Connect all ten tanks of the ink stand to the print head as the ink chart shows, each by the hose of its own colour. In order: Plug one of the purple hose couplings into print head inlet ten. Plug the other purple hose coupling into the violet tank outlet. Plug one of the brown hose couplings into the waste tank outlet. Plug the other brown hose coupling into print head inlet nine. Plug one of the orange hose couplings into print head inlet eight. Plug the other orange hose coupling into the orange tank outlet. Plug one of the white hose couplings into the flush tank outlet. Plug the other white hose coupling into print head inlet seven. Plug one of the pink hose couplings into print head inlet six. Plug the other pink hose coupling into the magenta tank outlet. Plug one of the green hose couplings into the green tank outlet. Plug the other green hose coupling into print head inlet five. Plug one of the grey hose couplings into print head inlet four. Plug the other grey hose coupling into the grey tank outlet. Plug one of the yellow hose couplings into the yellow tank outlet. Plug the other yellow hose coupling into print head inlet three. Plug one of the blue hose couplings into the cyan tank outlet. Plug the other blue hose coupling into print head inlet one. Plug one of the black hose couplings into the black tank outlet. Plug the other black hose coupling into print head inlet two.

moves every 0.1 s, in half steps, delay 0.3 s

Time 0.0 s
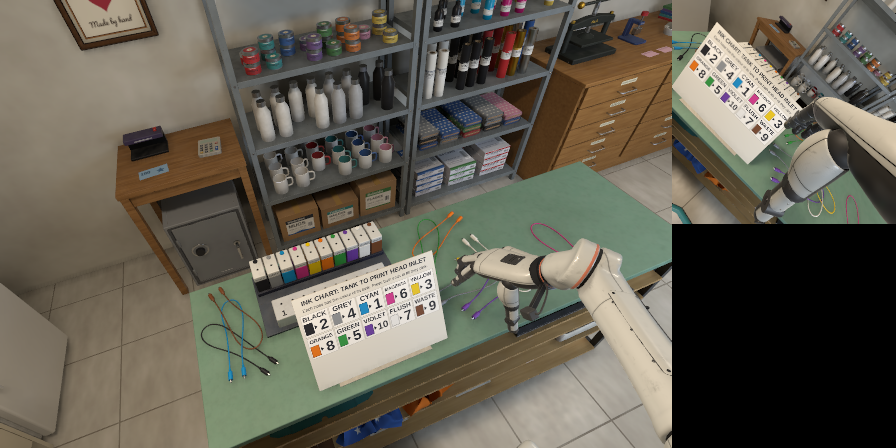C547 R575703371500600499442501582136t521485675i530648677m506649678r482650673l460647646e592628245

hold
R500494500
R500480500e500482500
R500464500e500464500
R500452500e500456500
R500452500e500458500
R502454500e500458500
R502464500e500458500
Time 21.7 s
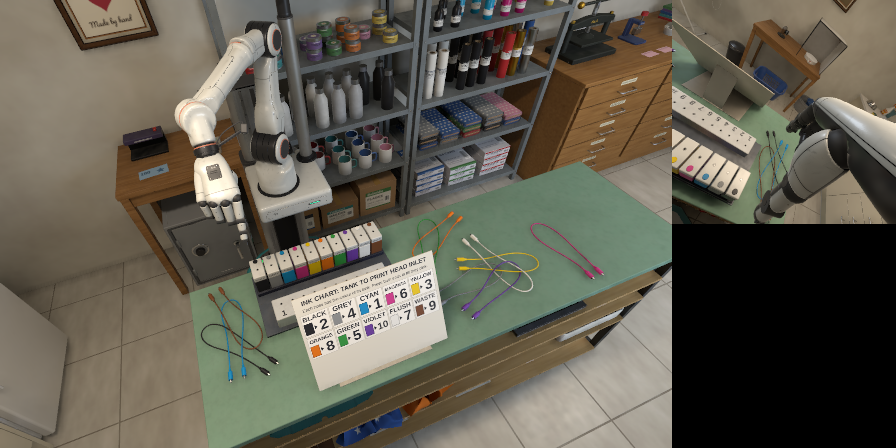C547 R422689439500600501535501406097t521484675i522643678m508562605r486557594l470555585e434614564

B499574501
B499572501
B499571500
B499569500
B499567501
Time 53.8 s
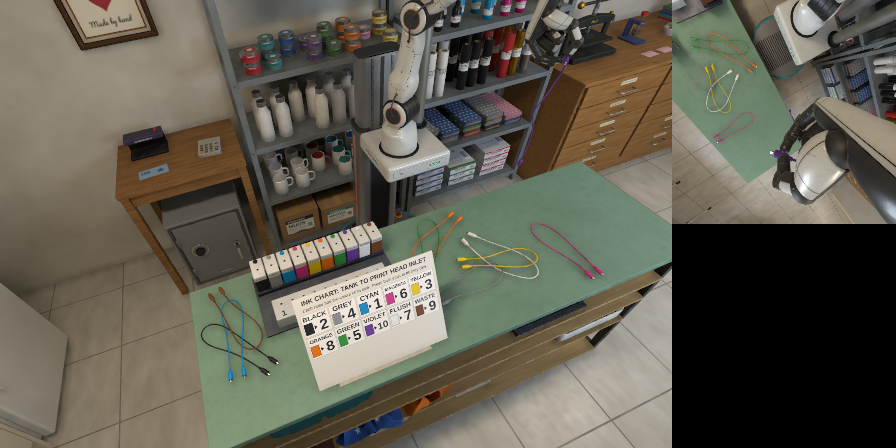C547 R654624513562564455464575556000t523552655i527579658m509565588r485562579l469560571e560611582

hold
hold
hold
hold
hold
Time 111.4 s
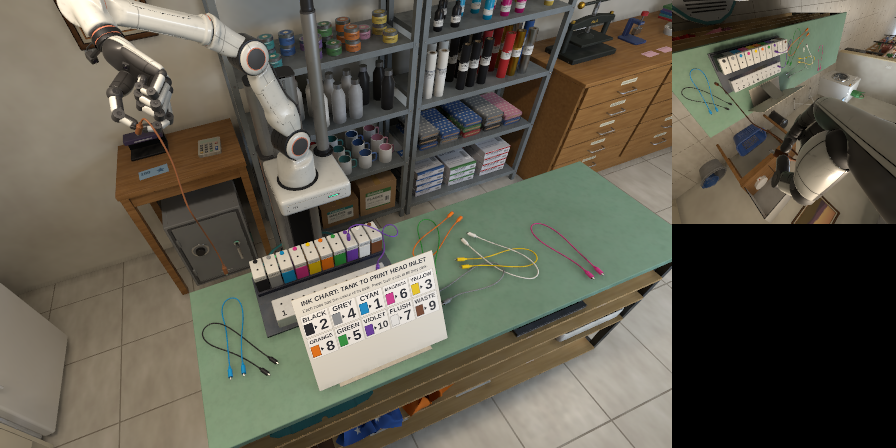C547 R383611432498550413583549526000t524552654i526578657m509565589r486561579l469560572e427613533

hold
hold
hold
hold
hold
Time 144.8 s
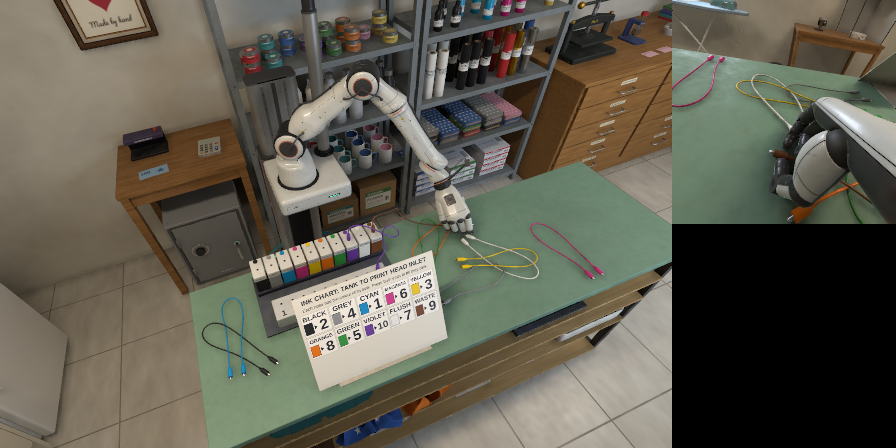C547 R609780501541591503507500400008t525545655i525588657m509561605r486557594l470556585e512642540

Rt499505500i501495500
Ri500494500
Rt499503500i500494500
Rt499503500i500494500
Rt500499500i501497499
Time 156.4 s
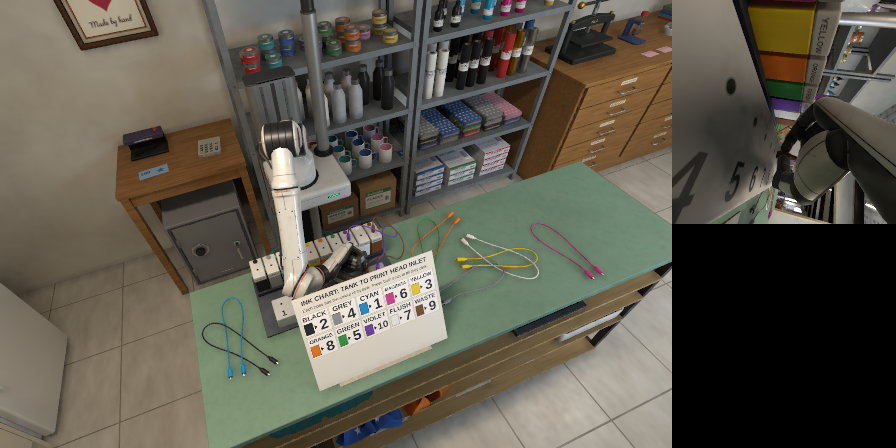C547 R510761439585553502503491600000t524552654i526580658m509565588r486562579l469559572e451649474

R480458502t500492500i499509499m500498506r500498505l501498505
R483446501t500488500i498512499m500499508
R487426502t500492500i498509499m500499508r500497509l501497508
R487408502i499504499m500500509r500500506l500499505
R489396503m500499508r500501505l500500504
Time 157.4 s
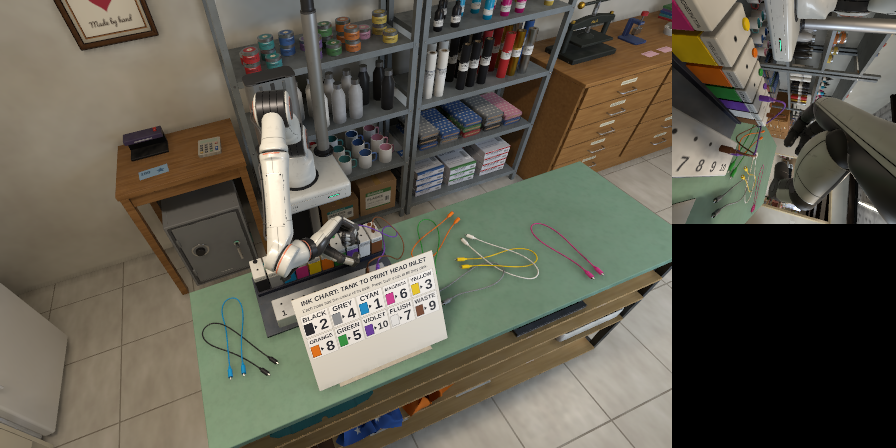C547 R504728439585553501503492600017t524540654i524594656m509562604r486559590l469556582e447633488

Rl501499501
Rr500499501l501499501
Rr500499501 B500499500
B500491500
B500476500
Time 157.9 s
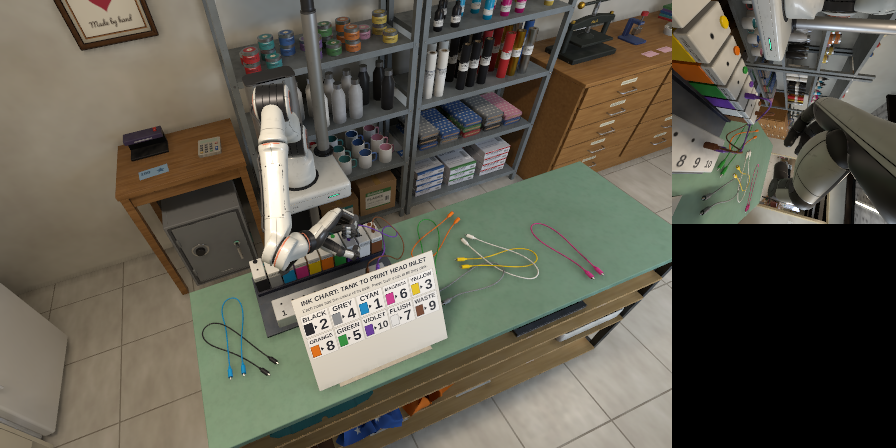C547 R504722439585553502503491600017t524540654i524594656m509562605r486558593l470556584e447630491

B500461499
B499451499
B499449499
B500452500
B500463500
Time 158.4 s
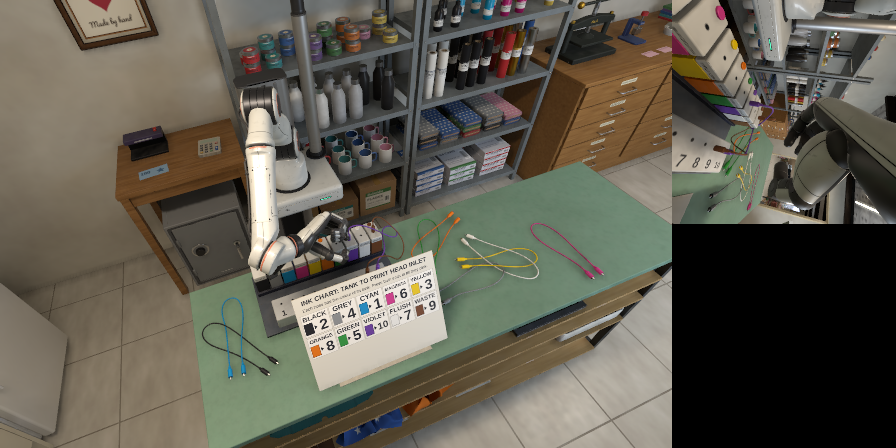C547 R493722435585553502503491600017t524540654i524594656m509562605r486557594l470555585e439630488

B500478499
hold
R506498506
hold
hold
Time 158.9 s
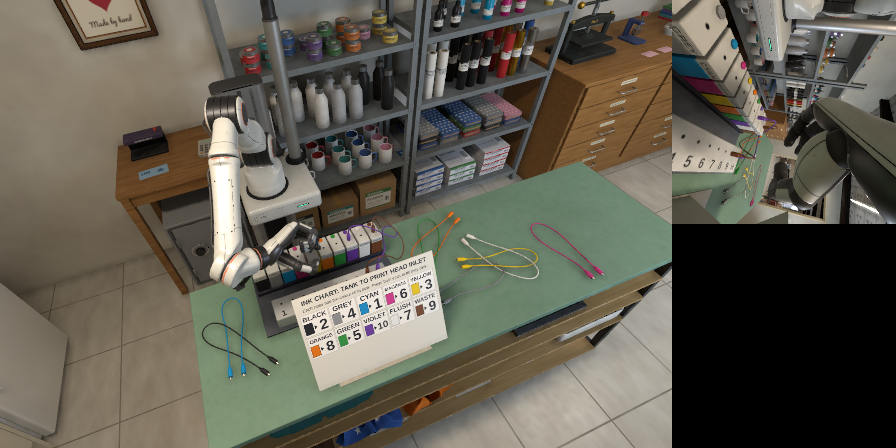C547 R474722427585552502503491600017t524540654i524594656m509562605r486557594l470555585e418631480

hold
hold
hold
R513482513497498501500
R529464525492494502500
R546454535481482507500
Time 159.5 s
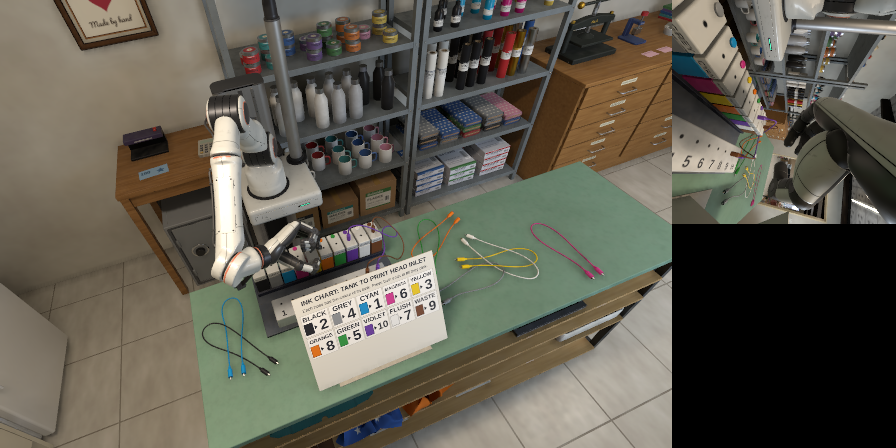C547 R475722428585552502503491600017t524540654i524594656m509562605r486557594l470555585e418630480

R557456542470470510500
R563464543465462511500
R563474546465460511500
R562482545465458511500
R560488544465458511500
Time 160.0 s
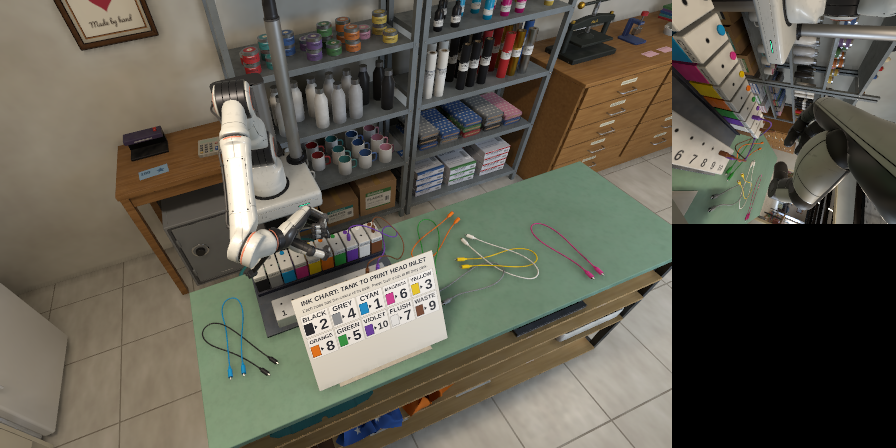C547 R484714435582557505490505599017t524540654i524594656m509562605r486557594l470555585e423624490

R558490543466458510500
R557492542467460508500
R557494542465458507500
R555494541465458507500
R554494542466458505500
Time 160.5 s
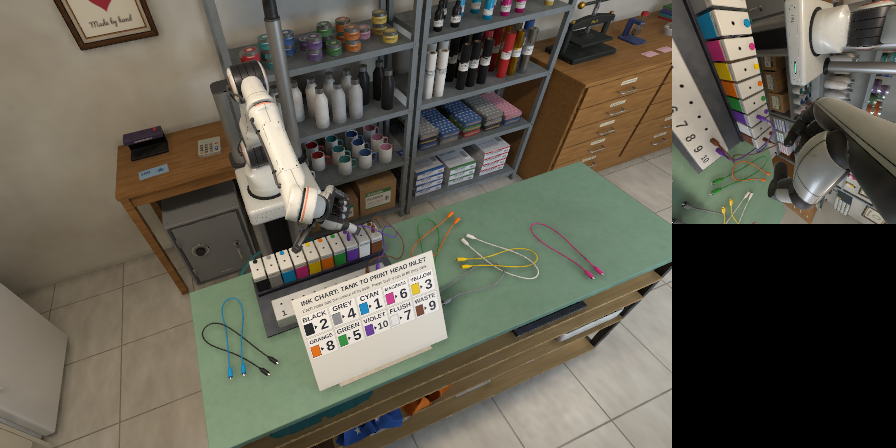C547 R500711447572568515452533581017t524540654i524594656m509562605r486557594l470555585e432618502

R554494542467458503500
R552496541467458503500
R551496539466458502500
R552496541467456501500
R551496543468456499500
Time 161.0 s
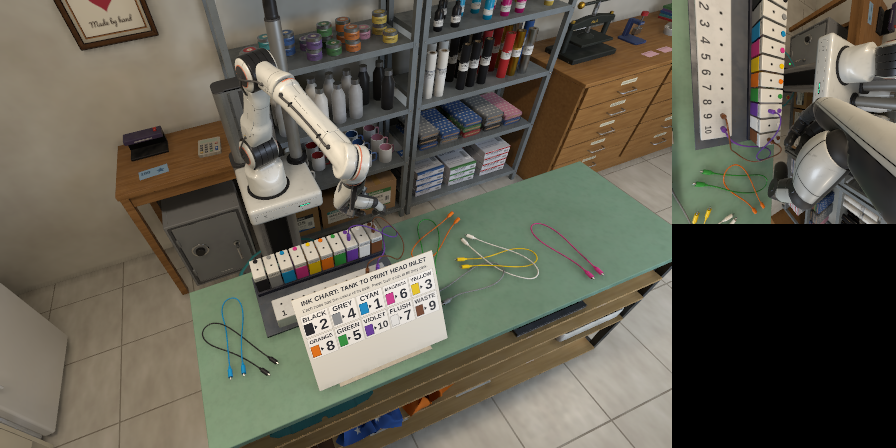C547 R515711458561577518424550542017t524540654i524594656m509562605r486557594l470555585e436616513

R550496540468456499500
R550494540468456499500
R552496541469456497500
R551496543470456496500
R553496544470456496500
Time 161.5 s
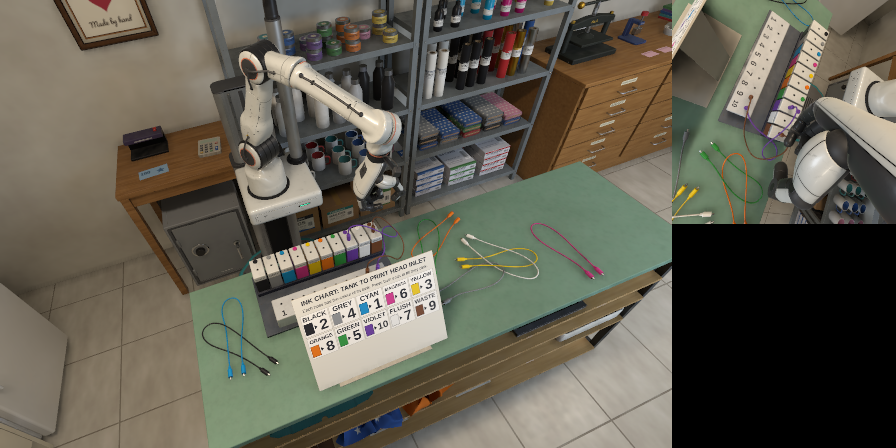C547 R529711469553583517417555491017t524540654i524594656m509562605r486557594l470555585e438614522

R553498544470456496500
R554498542471456494500
R555498543471454494500
R556498546471454494500
R559498546472454492500
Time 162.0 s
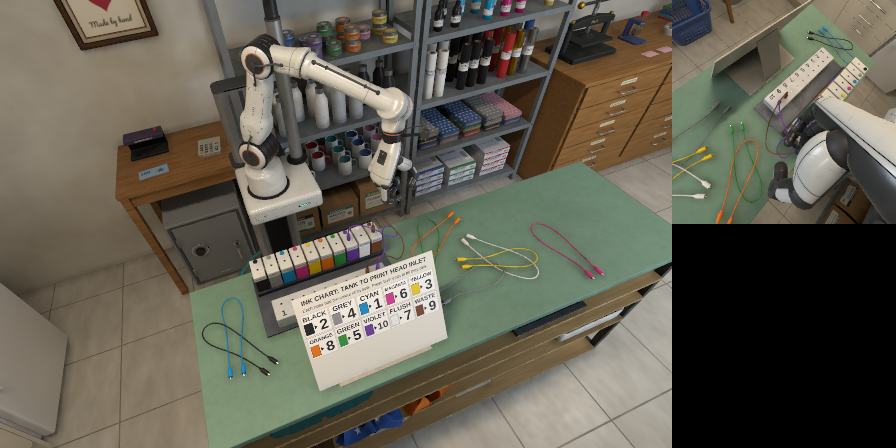C547 R544710480548587514433546442017t524540654i524594656m509562605r486557594l470555585e438613529

R561498547475454492500
R562500548475452492500
R565506551474452493500
R566518552475452494500
R564540549476452497500
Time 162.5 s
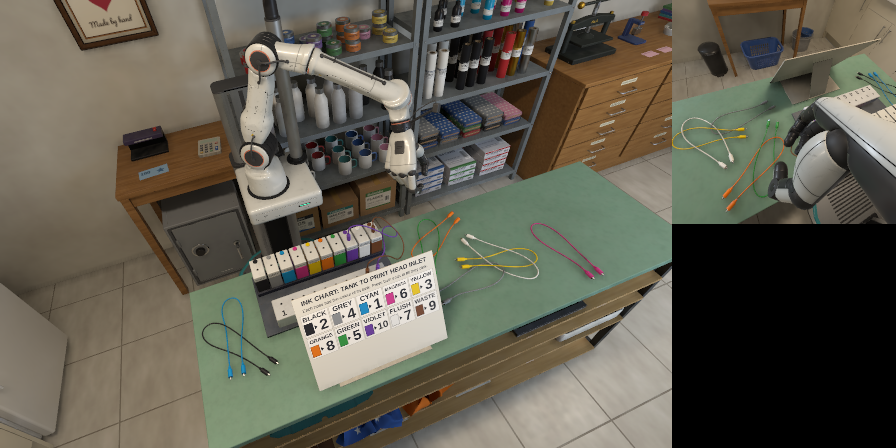C547 R561710493546588512468529410017t524540654i524594656m509562605r486557594l470555585e440613533

R558564543477452503500
R543592529480454506500
R527614514482456510500
R512626503487462513500
R507624500492468514500
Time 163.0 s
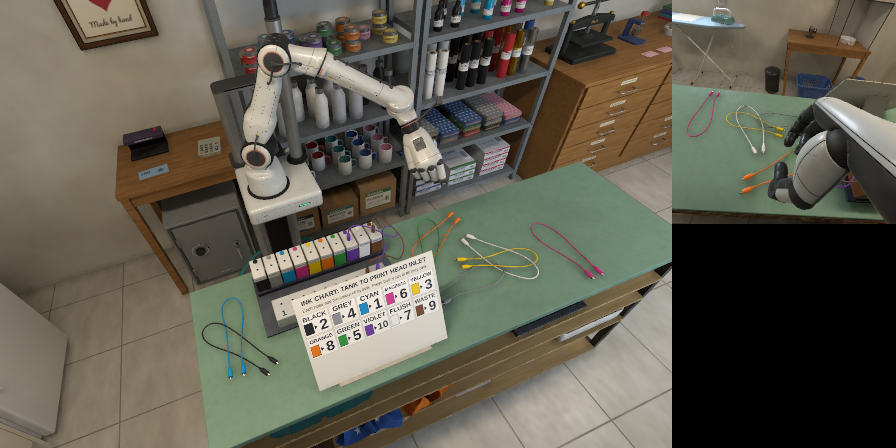C547 R578719506541590512514507401017t524540654i524594656m509562605r486557594l470555585e449616535

R507616500494478510500
R509602501497488505500
R509580501
R506558499
R501532498501502498500
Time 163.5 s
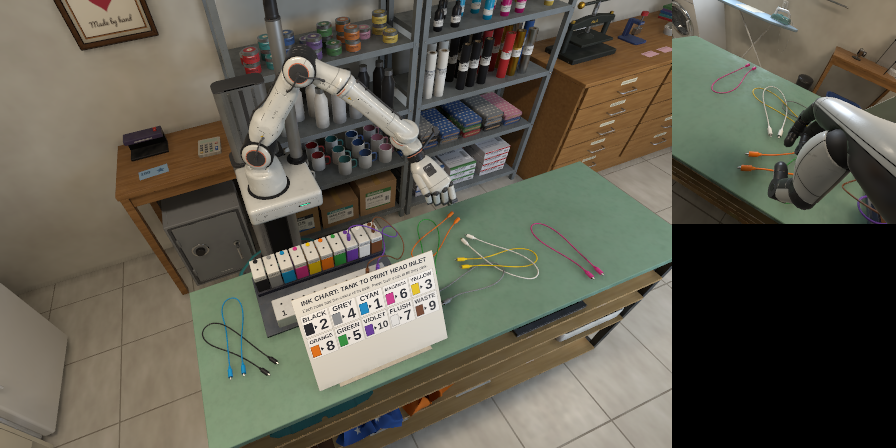C547 R583751510525596513547500411017t524540654i524594656m509562605r486557594l470555585e466626533

hold
R498498496
hold
hold
hold
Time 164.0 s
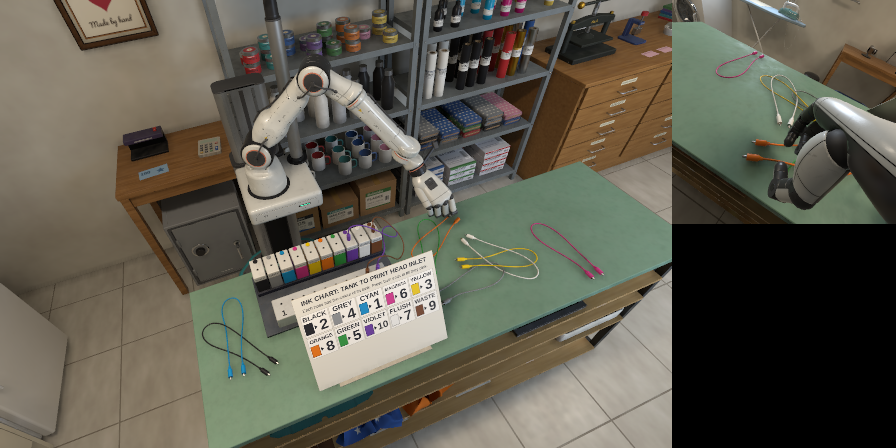C547 R585764510524596514549500413017t524540654i524594656m509562605r486557594l470555585e474632533

R497498498
R495498497
hold
hold
hold
R517514510500490500500t500504500i501495500
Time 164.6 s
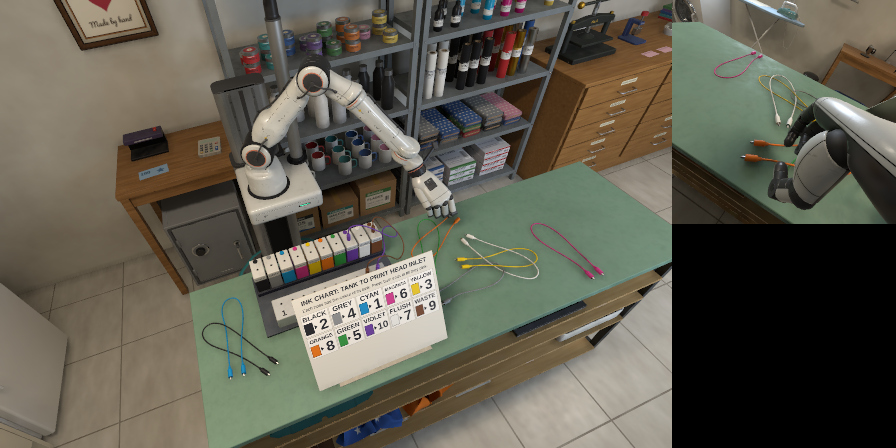C547 R584764510524596513548500412017t524540654i524594656m509562605r486557594l470555585e474632533

R536528522500482500500t500506498i501495498m500500499r500500499l500501499
R544540527499480502500t500501500i500499500m499500500r500501500l500501500
R540538527498480499500t500501499i500498499r500501500
R528536519499486497500t501507498i502491497m500500497r500500497l501500498
R515530509501492498500t500501501i500498501m500500501r500499500l501499500
R507522504t500505499i500495499m500500499r500500499l501500499
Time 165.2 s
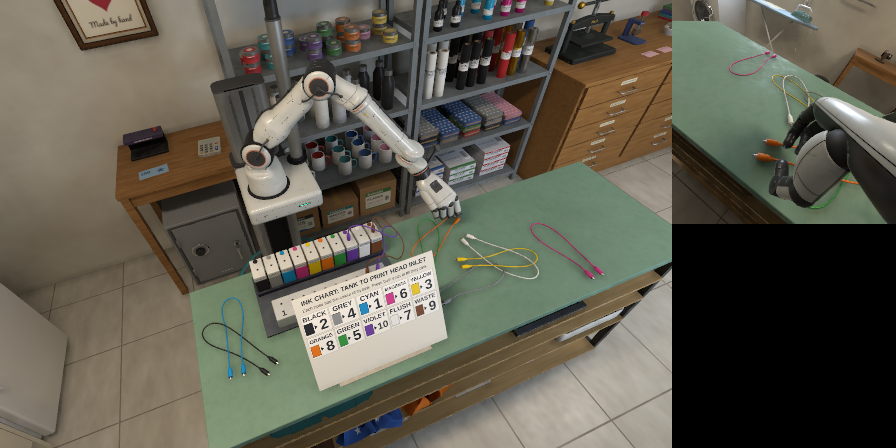C547 R591770513522596516557501418011t524544653i525590655m509562605r486557593l470556584e479637533

R500514504t499497502i498504502m500500502r500500502l500500502
R488504512i499503501m500500501l500500501
R477500521
R475498525
R477500521
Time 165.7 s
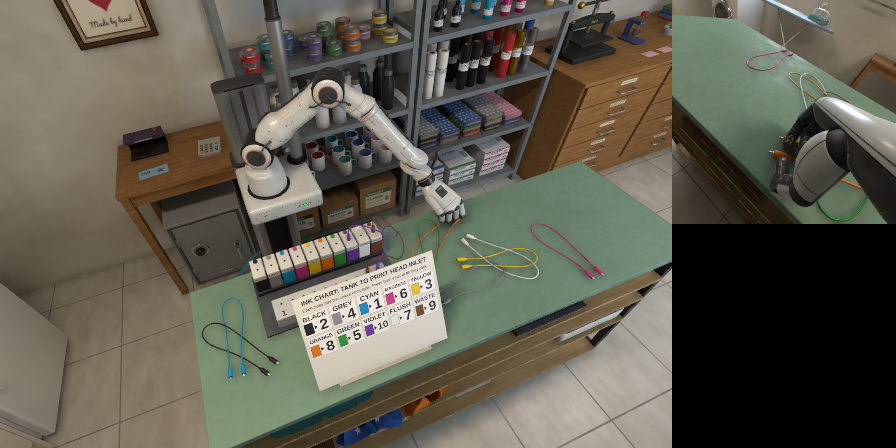C547 R595778517521596517563500422005t525548653i525586655m509562604r486557593l470556584e484643532

R485498512
hold
R503502495
R509506489
R507508488
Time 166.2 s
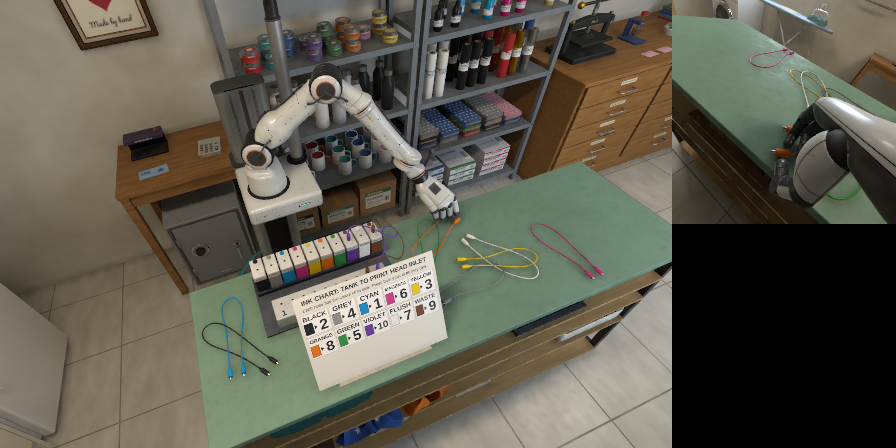C547 R590778522521596517563500422009t524545654i525589656m509562605r486557594l470555585e482640535

R505506491
hold
hold
hold
R497500501
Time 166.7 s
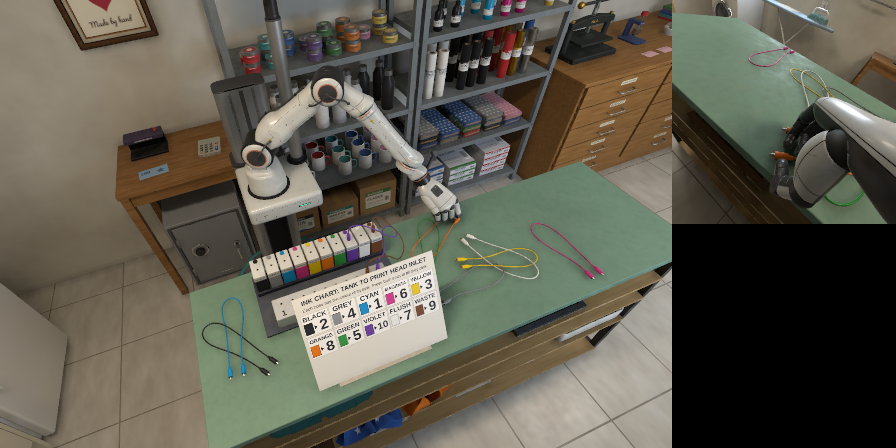C547 R592780520521596517563500422009t524545654i525589656m509562605r486557594l470555585e484642534

Rt500504500i500497500
Rt500506500i500495500
hold
Ri500495500
Rt500502500i501495500
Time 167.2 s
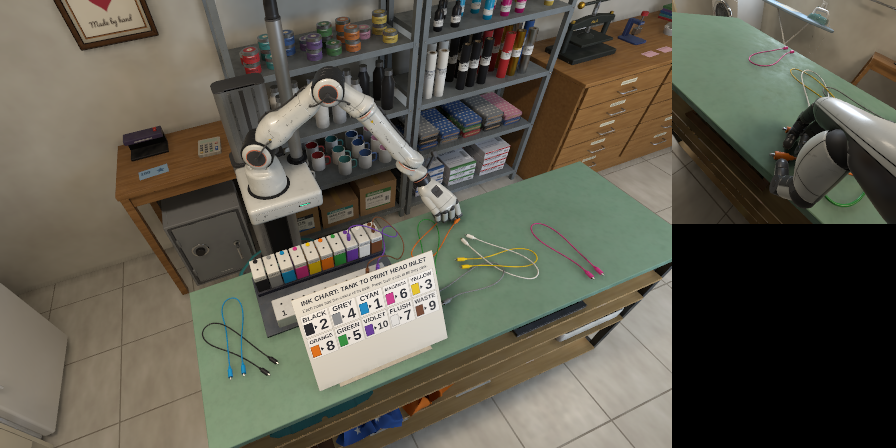C547 R592780520521596517563500422009t524545654i525589656m509562605r486557594l470555585e484642534

Ri501495500
Rt500498500i500499500
Rt501506496i501492495m500500498r500500498l500500498
Rt502516492i503485491m500500495r500500496l501500496
Rt503523488i504479487r500500496
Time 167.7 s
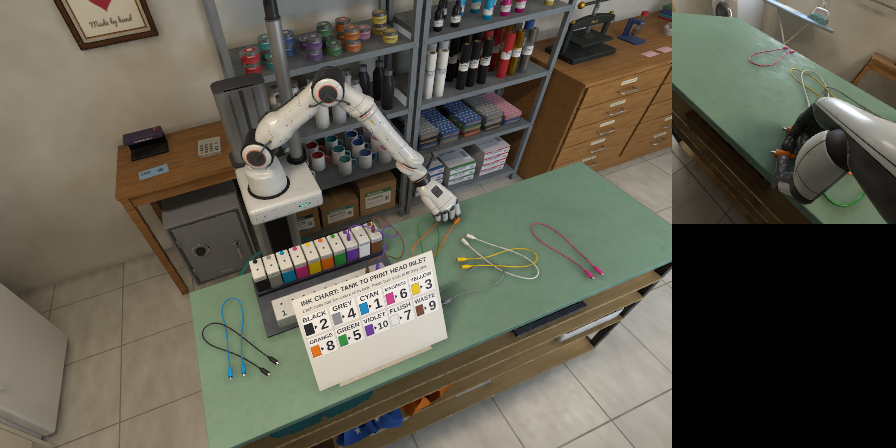C547 R592780519521596517563500422000t524551655i526582657m509562605r486557594l470555585e484642534

Rm500500495r500500496l501501496
Rt502522489i503479488m500500496r500500496l501501496
R497500501m500500496r500500496
Rm500500496r500501496l500501497
Rt502521488m500500496r500501496l500501497
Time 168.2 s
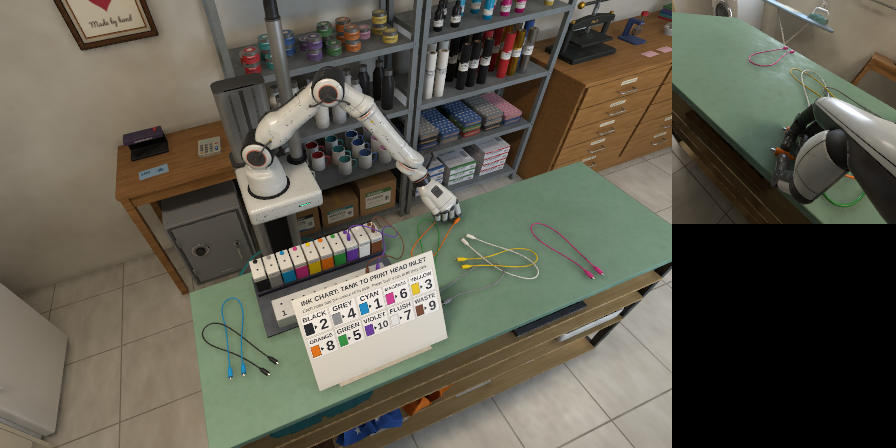C547 R592780520521596517563500422000t526553653i528580656m509562600r486557589l470556581e484642534

Rm500500496r499501496l500501497
Rm500500496r499501496l500501497
hold
Rm500501497r500502498l500501498
hold
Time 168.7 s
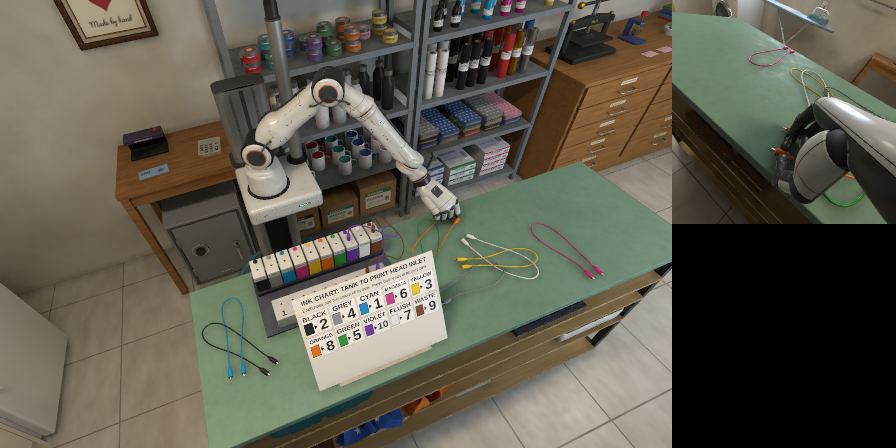C547 R592780520521596517563500422000t525553654i527580656m509562593r486558583l470558575e484642534

Rm500502498r500502499l500501499
R498498499
R497488501
R497476501
R500464500
R498458499
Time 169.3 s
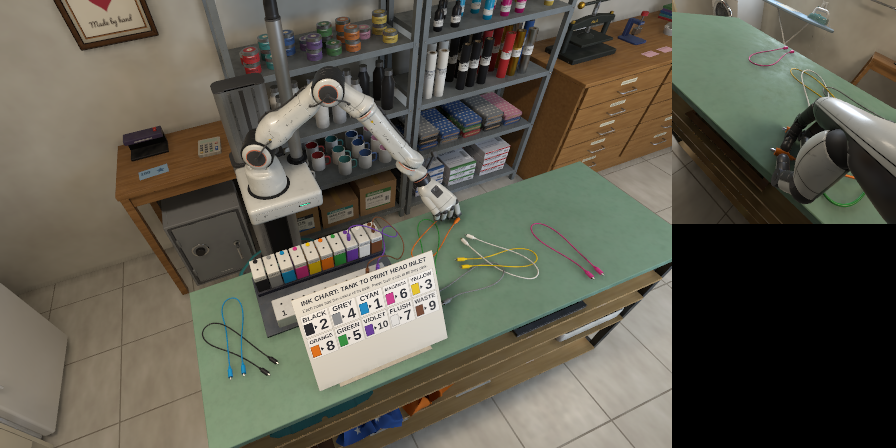C547 R592780519521596517563500422000t525553654i527580656m509564589r486560580l469559572e484642534

R497448498
R496440495
R495430492
R493426489
R491422485
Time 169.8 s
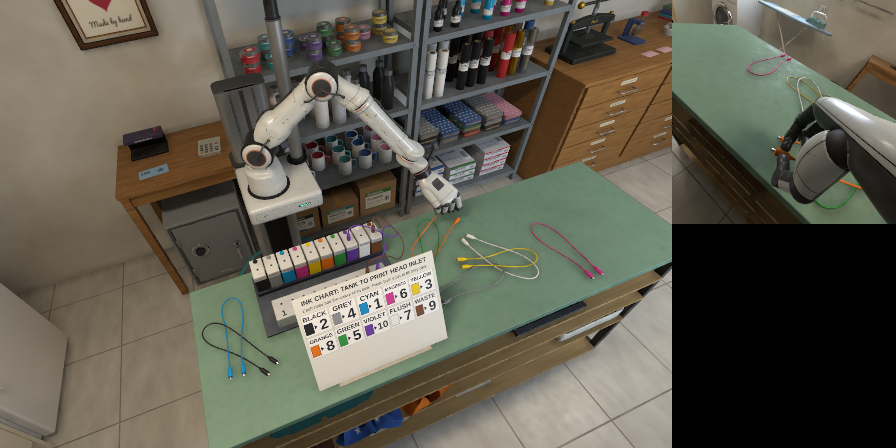C547 R592769519521596517563500422000t525553654i527580656m509564589r486560580l469559572e480637534

R490420482501498498500
R489420479
R487422476501500498500
R488422474503500499500
R486422473504500498500
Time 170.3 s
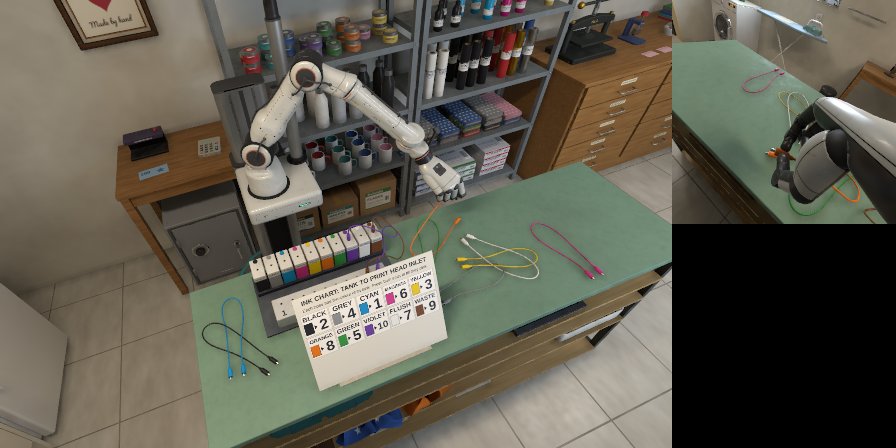C547 R591749516522596517563499422000t525553654i527580656m509564589r486560580l469559572e469628533

R487422471
R486422473502500497500
R488422474502500497500
R488422474504500498500
R490422475504500498500t503522487r499501499
